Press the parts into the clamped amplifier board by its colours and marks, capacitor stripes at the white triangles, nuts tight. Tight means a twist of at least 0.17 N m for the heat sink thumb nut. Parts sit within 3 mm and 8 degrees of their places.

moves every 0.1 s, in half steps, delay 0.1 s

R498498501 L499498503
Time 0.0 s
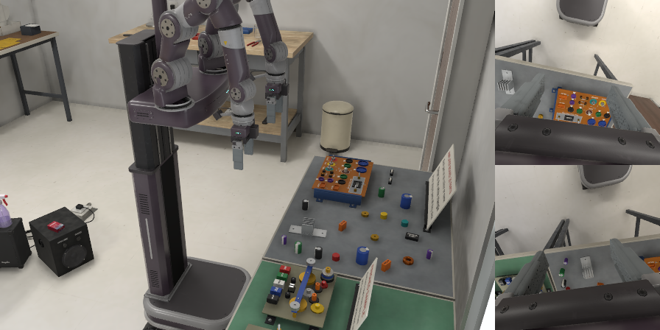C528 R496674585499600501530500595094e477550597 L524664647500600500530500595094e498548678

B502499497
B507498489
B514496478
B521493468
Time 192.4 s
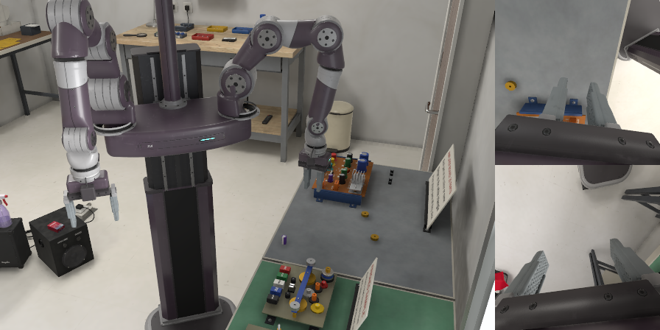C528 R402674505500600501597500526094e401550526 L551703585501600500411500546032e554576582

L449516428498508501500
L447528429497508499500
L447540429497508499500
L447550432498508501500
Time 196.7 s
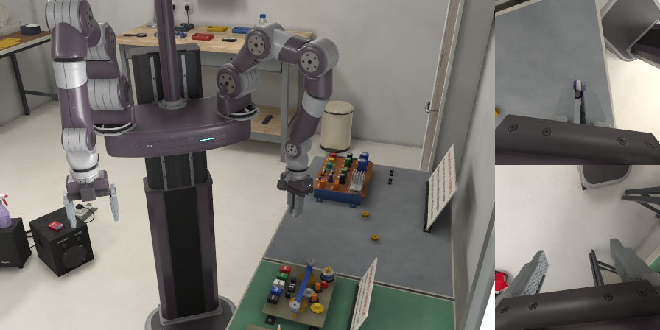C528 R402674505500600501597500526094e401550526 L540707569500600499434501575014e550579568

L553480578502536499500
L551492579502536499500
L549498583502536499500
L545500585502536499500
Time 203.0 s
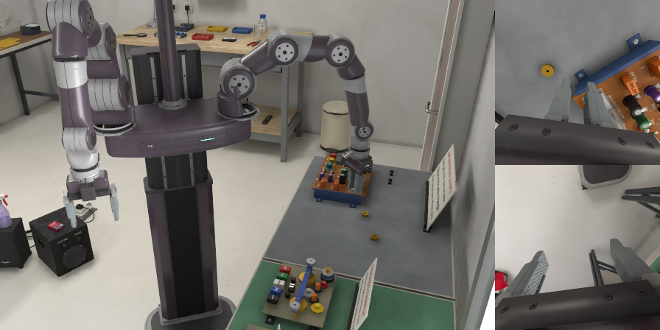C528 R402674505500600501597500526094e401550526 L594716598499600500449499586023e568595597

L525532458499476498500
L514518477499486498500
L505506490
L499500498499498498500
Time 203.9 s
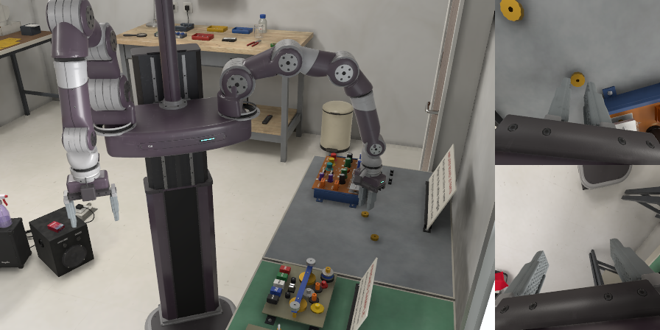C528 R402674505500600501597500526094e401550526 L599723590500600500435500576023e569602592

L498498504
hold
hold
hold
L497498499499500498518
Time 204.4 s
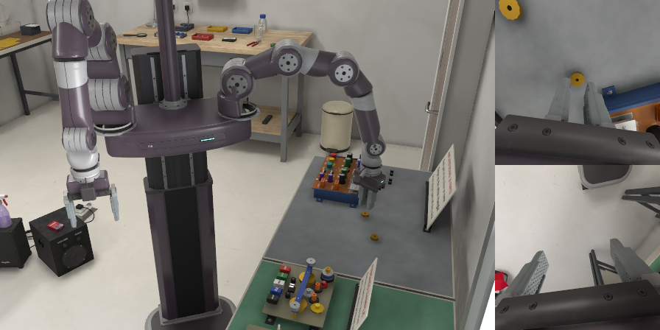C528 R402674505500600501597500526094e401550526 L599723590500600500435500576023e569602592

L497500499
L498506501
L498514501
L497524499
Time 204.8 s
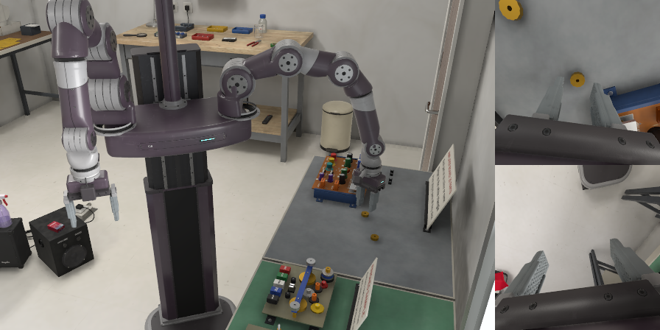C528 R402674505500600501597500526094e401550526 L599724590500600500435501576041e569603593

L497532499
L498526501
L498514501
hold
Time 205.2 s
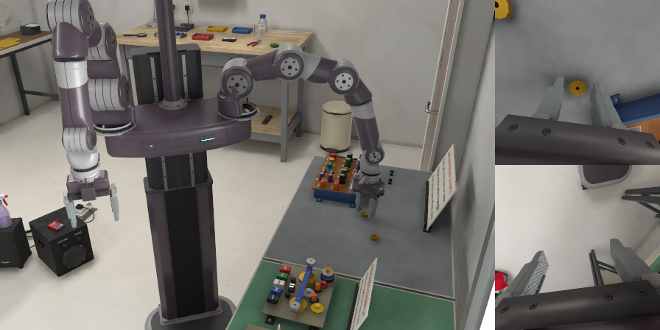C528 R402674505500600501597500526094e401550526 L599730590500600500435500576041e570609592

L498498501
hold
hold
L498498501500500500460
hold
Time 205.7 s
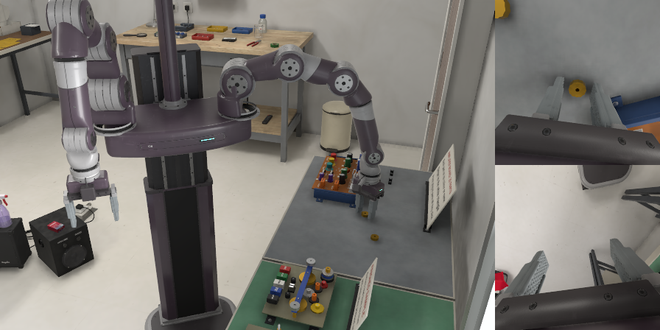C528 R402674505500600501597500526094e401550526 L599731590500600500435501576041e570609592

hold
hold
L498492501
L498484501
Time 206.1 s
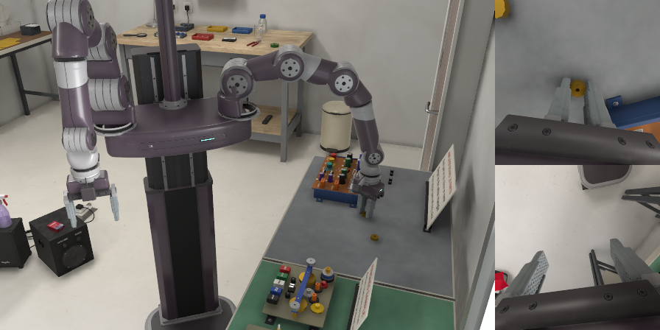C528 R402674505500600501597500526094e401550526 L599730590500600500435500576024e570609592

L498470501
L497452502
L498438511500496500500
L497432525501488502500
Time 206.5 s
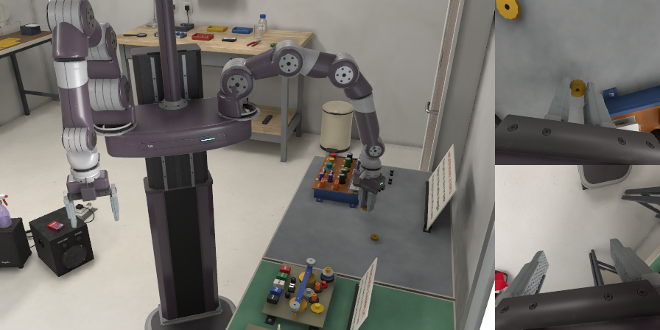C528 R402674505500600501597500526094e401550526 L599721591501600500434501575024e569600593

L500430548501478502500
L504430569500470500500
L505434585500462500500
L504442595500456500500
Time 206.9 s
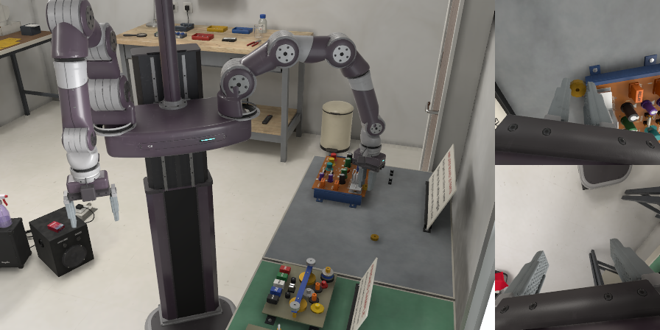C528 R402674505500600501597500526094e401550526 L600706604501600500419501559024e566587603

L505458599501454502500
L506476601501454502500
L506492598501456502500
L505502592502458499500
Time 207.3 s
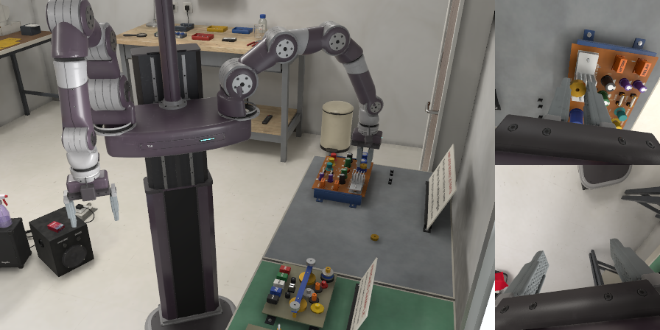C528 R402674505500600501597500526094e401550526 L602700626500600499404500529024e563585616

L504514576502466499500
L502528556502474499500
L502538532502484499500
L500544514
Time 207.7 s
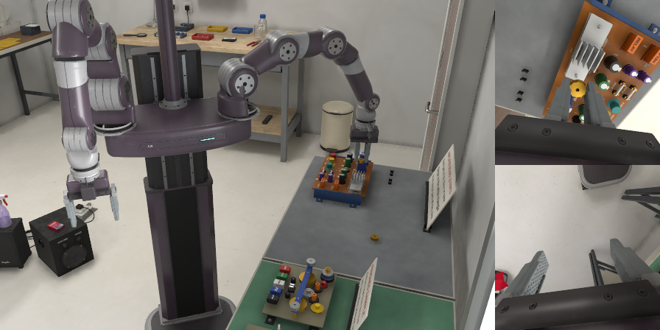C528 R402674505500600501597500526094e401550526 L603706638500600500400500509024e563593624

L500538504
L498526501
L497512499
L497504499500498500500
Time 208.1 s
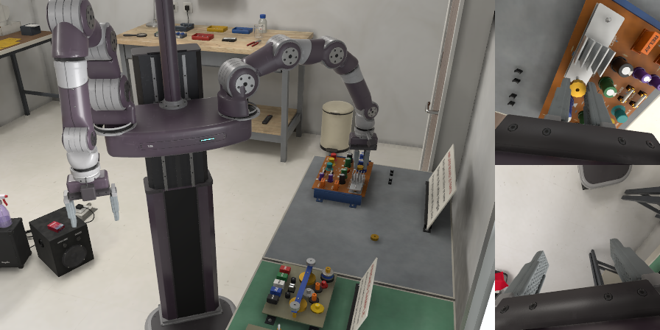C528 R402674505500600501597500526094e401550526 L603713639500600500400500508024e564598625

hold
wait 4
L499496498
hold
hold
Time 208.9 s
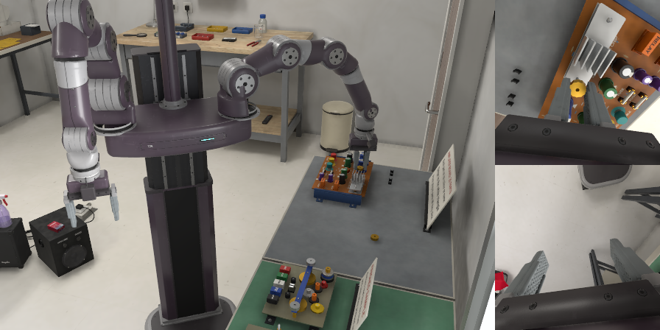C528 R402674505500600501597500526094e401550526 L604713639500600500400500507024e564599624

L497498499
hold
L497500499
L500506500
L500508500
L497508499
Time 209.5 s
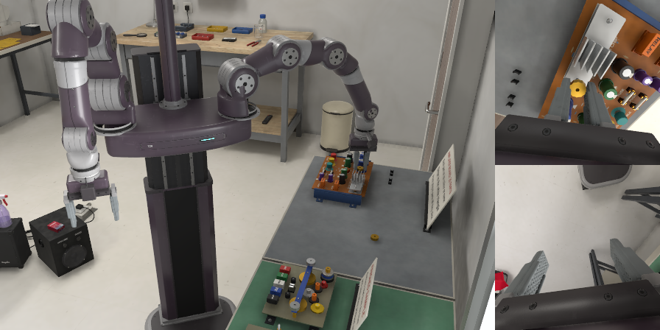C528 R402674505500600501597500526094e401550526 L604714639500600500400500507024e565600624

L497508499
L497506499
L498506501
L498506501
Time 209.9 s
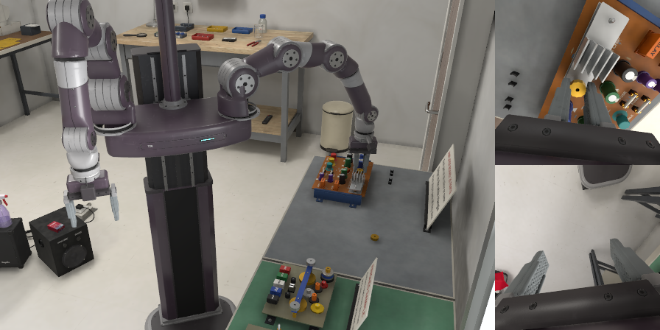C528 R402674505500600501597500526094e401550526 L603716639500600500400500507024e565602625

L499506498
L499504498
L497502499
hold
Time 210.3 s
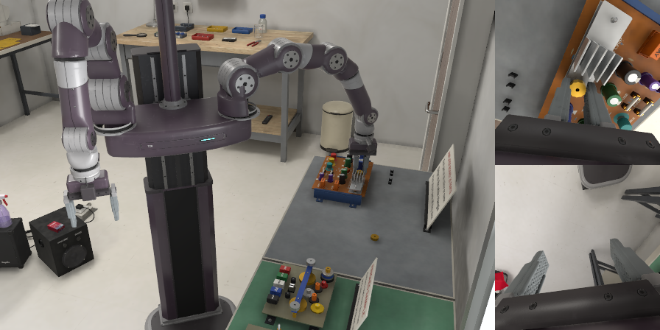C528 R402674505500600501597500526094e401550526 L603718639500600500400500507024e565603625

hold
L497500499500532500500
L497500499500566500500
L497500499500586500500
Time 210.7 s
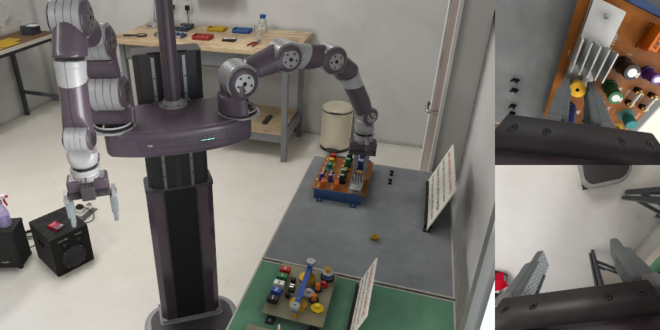C528 R402674505500600501597500526094e401550526 L603718639500600500405500531024e565603625

L497500499500596500500
L497500499500602500500
L497500499500602500500
L497500499500602500500
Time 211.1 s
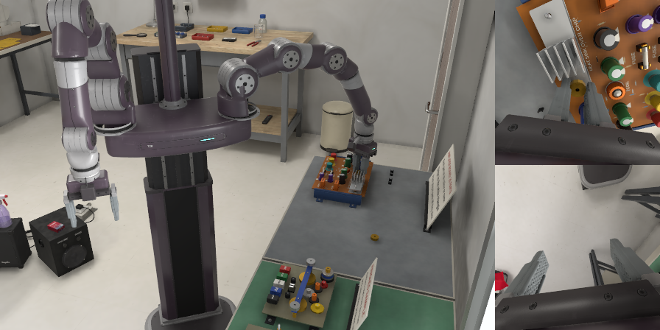C528 R402674505500600501597500526094e401550526 L603718639500600500451500587024e565603625

L497500499500602500500
L497500499500602500500
L497500499500602500500
L497498499501602502500
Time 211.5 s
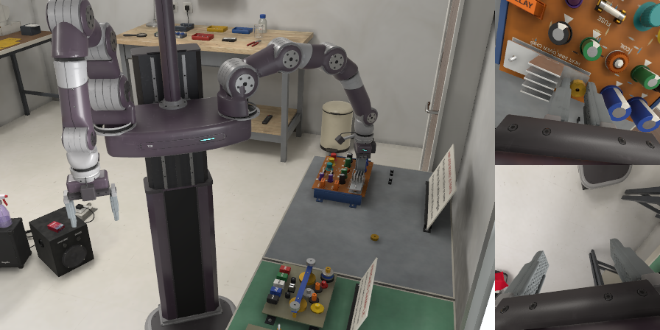C528 R402674505500600501597500526094e401550526 L603718639501600500526500597024e565603625

L497498499501602502500
L497498499500600500500
L497498499500600500500
L497498499500602500500
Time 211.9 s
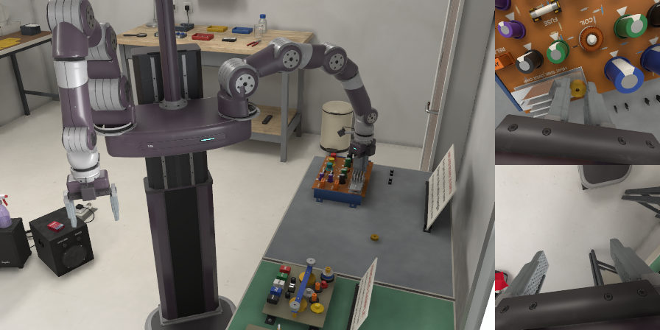C528 R402674505500600501597500526094e401550526 L603718639500600500586500551024e565603624

L497498499500602500500
L498498501500600500500
L498498501500600500500
L498498501500600500500
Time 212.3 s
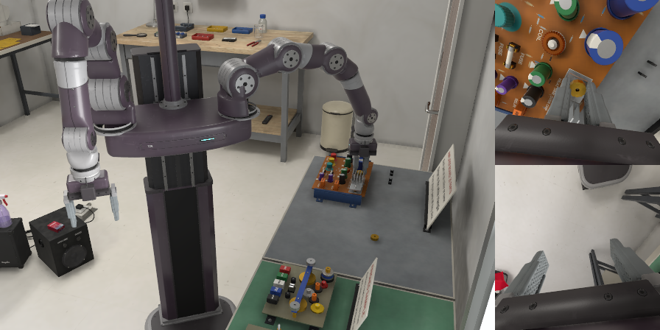C528 R402674505500600501597500526094e401550526 L603718639500600500597500476024e565603625

L498498501500598500500
L498498501500590500500
L498498501500576500500
L498498501500544500500
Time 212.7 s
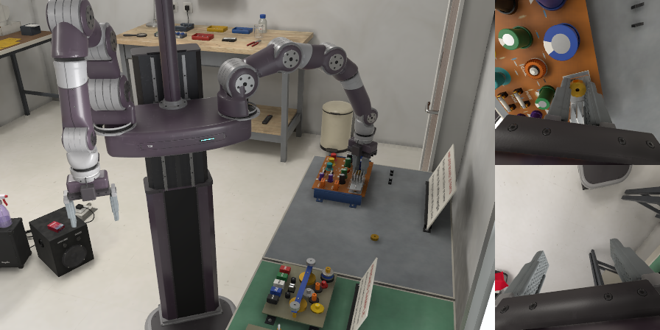C528 R402674505500600501597500526094e401550526 L603718639500600500561500421023e565603625

hold
L498498501502502499500
hold
L498498501500500500500
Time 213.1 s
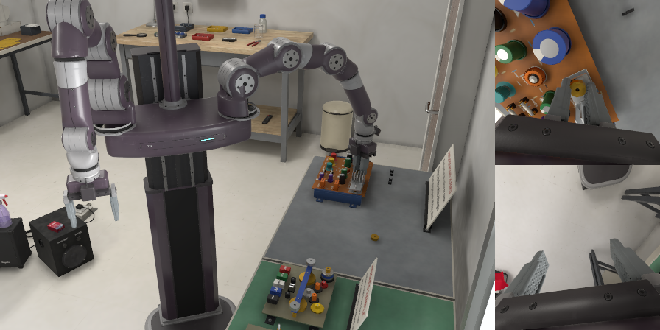C528 R402674505500600501597500526094e401550526 L603718639501600500556500417023e565603625

hold
hold
L498498501500500500510
L498498501500500500509
hold
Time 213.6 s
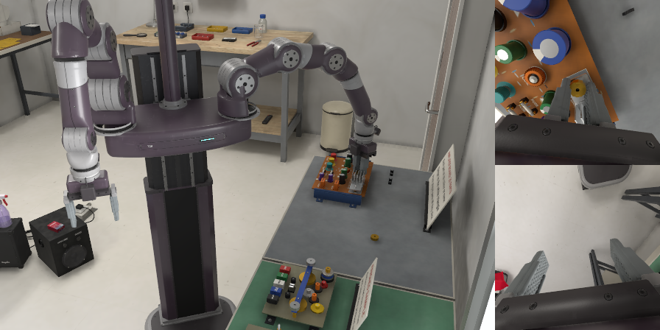C528 R402674505500600501597500526094e401550526 L604718639500600500556500417033e565603625

hold
L497498499500494500500
L498496501500462500500
L498492501500428500500
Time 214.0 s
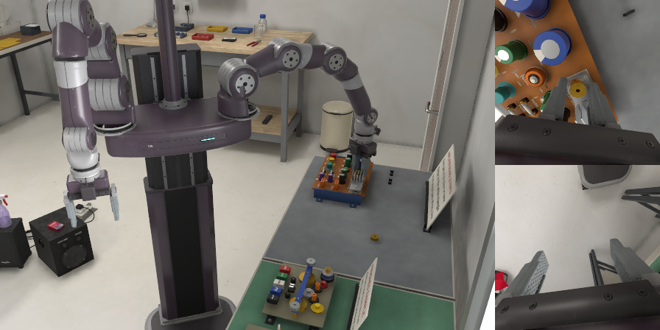C528 R402674505500600501597500526094e401550526 L603718639500600500561500420032e565603625

L498494501500404500500
L498498501500390500500
L498498501500384500500
L497498499500382500500
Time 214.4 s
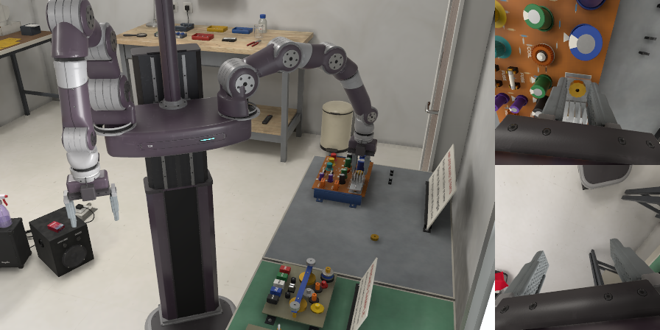C528 R402674505500600501597500526094e401550526 L604717639500600500599500484032e564603625

L497498499500382500500
L497498499500384500500
L497498499500384500500
L497498499500382500500
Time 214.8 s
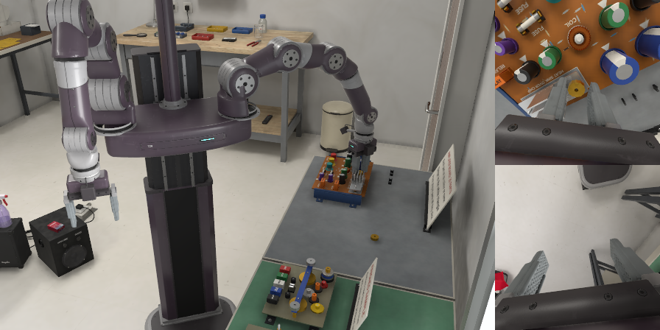C528 R402674505500600501597500526094e401550526 L603717639500600500575500567032e564603625

L500496500500382500500
Re501500502 L500496500500384500500e507498503
L497498499500384500500
L497500499500382500500
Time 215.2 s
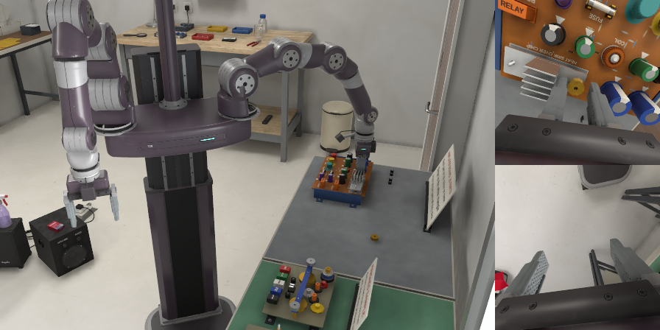C528 R402674505500600501597500526094e401550526 L603717639500600500495500600032e565602625

L500498500500382500500
L497498499500384500500
L497498499500384500500
L498498501499384498500
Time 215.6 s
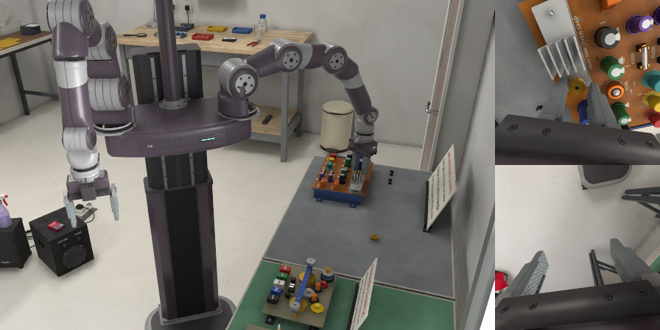C528 R402674505500600501597500526094e401550526 L603717639500600500419500558032e565603625

L498498501499384498500
L497498499500382500500
L499496498500382500500
L500496500502384499500
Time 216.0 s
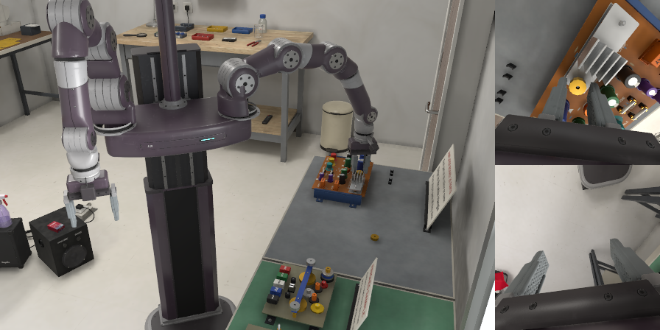C528 R402674505500600501597500526094e401550526 L603717639500600500404500473032e565602625

L498498501502384499500
L497498499500382500500
L499498498500382500500
L499498498500390500500
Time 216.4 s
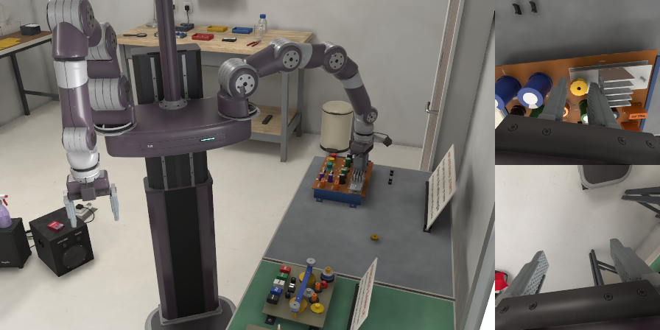C528 R402674505500600501597500526094e401550526 L604717639500600500461500408032e565603625

L496500498500422500500
L496502498500456500500
L498502497500480500500
hold
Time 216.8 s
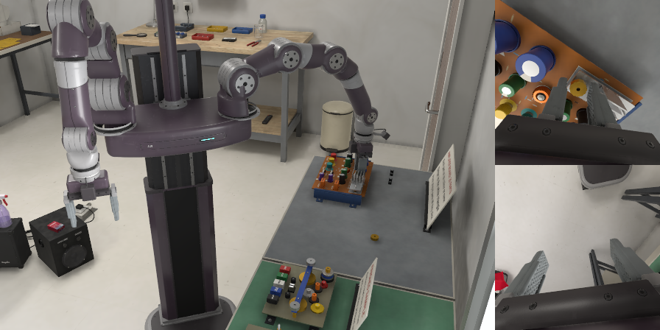C528 R402674505500600501597500526094e401550526 L603718639500600500511500401032e565603625

hold
hold
L498498501502500499468
hold
L497498499
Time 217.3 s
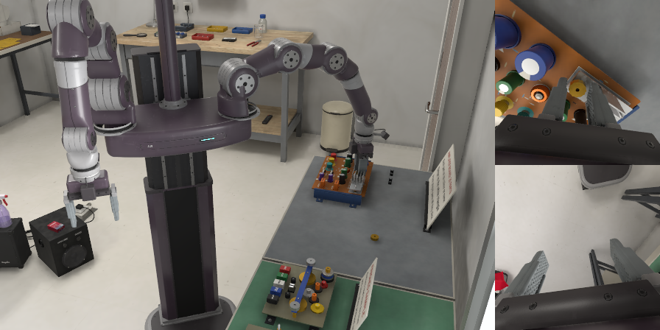C528 R402674505500600501597500526094e401550526 L604718639500600501513501401024e565603624

hold
L497498499500518500500
L497498499500550500500
L497498499500578500500
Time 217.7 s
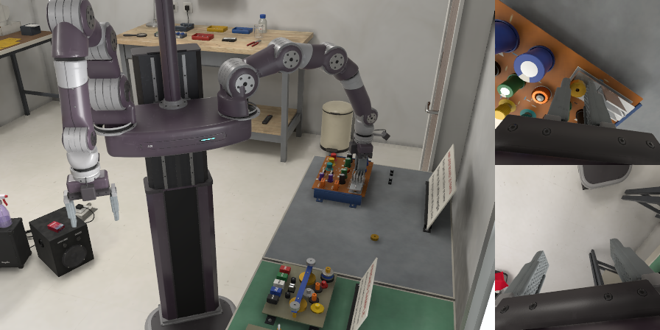C528 R402674505500600501597500526094e401550526 L604718639501600501495501400024e565603624

L497498499498594501500
L497498499498602501500
L497498499500606500500
L497498499500604500500
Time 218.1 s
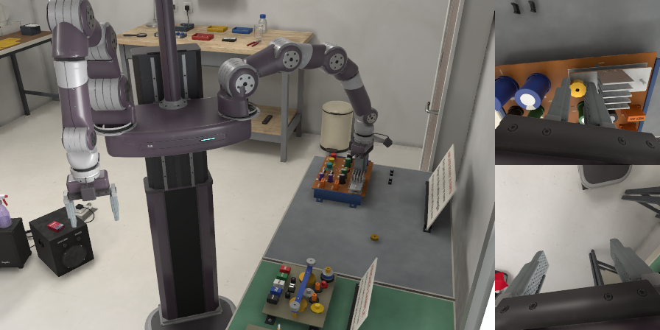C528 R402674505500600501597500526094e401550526 L603718639501600500427501431024e565603625

L497498499498604501500
L497498499498606501500
L497498499500604500500
L497496499500604500500
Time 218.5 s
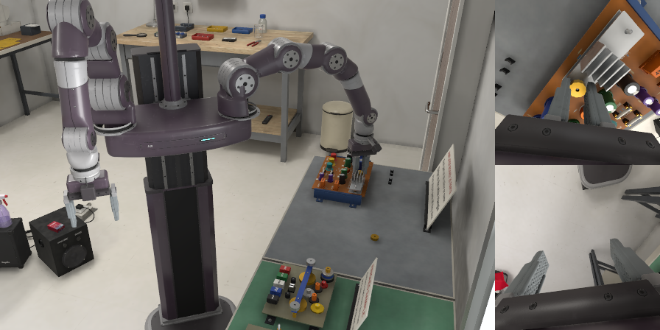C528 R402674505500600501597500526094e401550526 L603718639501600500400501504024e565603625

L497496499500606500500
L497496499500606500500
L497496499500604500500
L497496499500604500500
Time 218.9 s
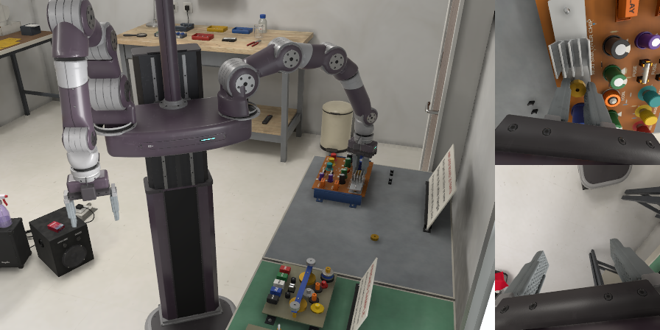C528 R402674505500600501597500526094e401550526 L603718639501600500433501575024e565603625

L497496499500604500500
L497496499500604500500
L497496499500606500500
L497496499500606500500
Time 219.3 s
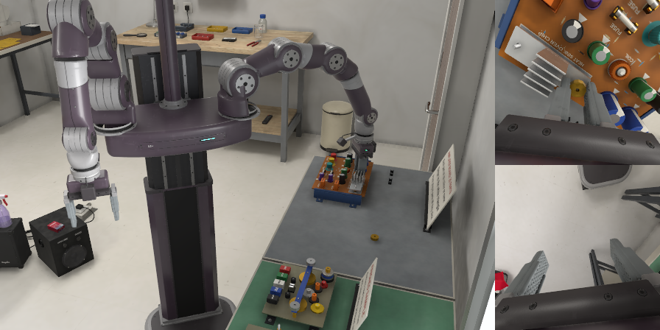C528 R402674505500600501597500526094e401550526 L603718639500600500508500600024e565603625

L497496499500604500500
L497496499500604500500
L497496499500604500500
L497496499500606500500
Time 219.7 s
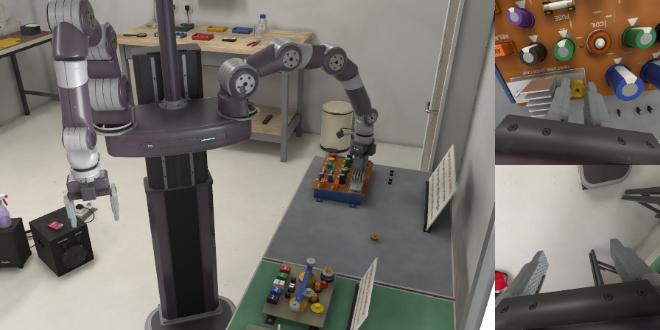C528 R402674505500600501597500526094e401550526 L603718639500600500577500564024e565603625

L497496499500606500500
L497496499500604500500
L497496499500604500500
L497496499500604500500
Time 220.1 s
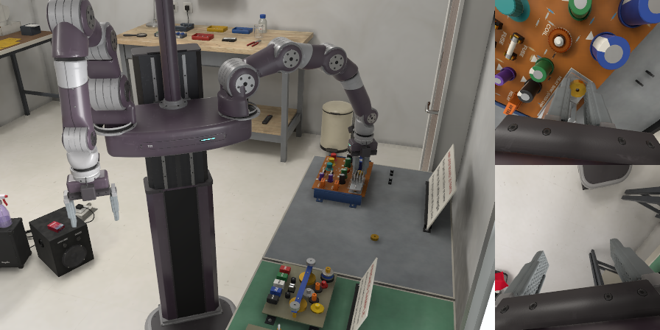C528 R402674505500600501597500526094e401550526 L603718639500600500599500490024e565603624

L497496499500606500500
L497496499500600500500
L497496499500588500500
L497496499500562500500
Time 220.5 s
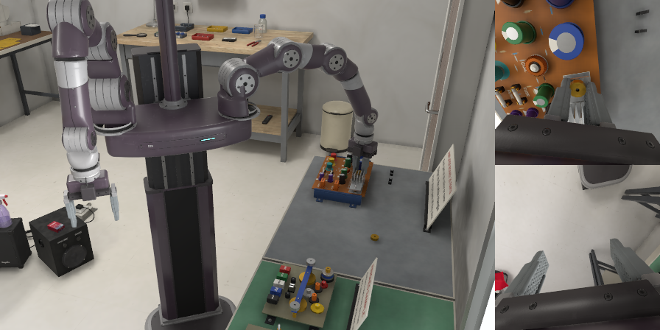C528 R402674505500600501597500526094e401550526 L603718639500600500566500425024e565603624

L497496499500528500500
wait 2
L497496499500500500500
hold
L497496499500500500510
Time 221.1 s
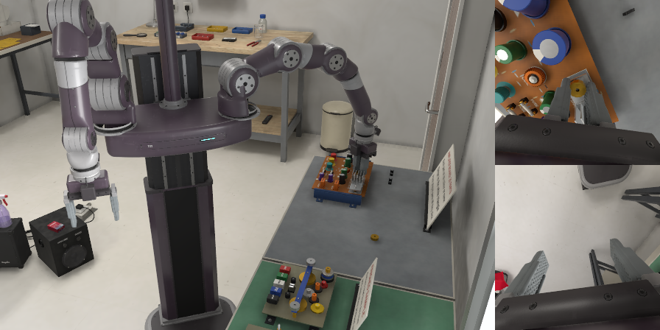C528 R402674505500600501597500526094e401550526 L603718639500600500556500417024e565603624

L497496499500500500508
hold
hold
L498496501500480500500
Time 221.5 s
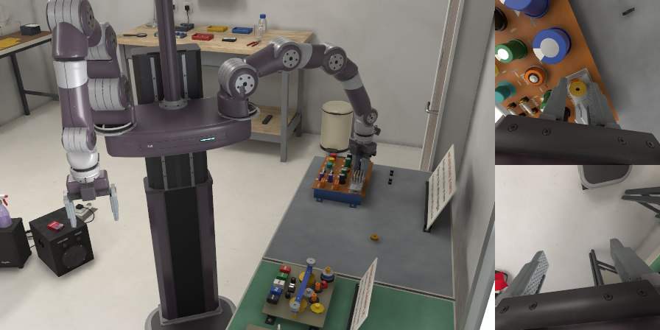C528 R402674505500600501597500526094e401550526 L603718639500600500556500417032e565603624

L499494503500444500500
Re501500502 L499494503500414500500e505494504
L499496503500396500500
L498498501500386500500
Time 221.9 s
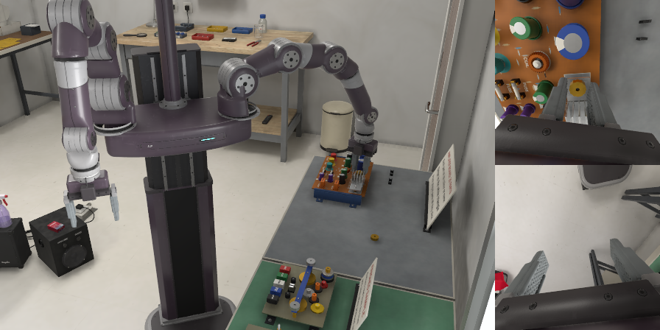C528 R402674505500600501597500526094e401550526 L604717639500600500593500462032e565602625

L497498499500382500500
L497498499500382500500
L498498501500384500500
L500498500500384500500
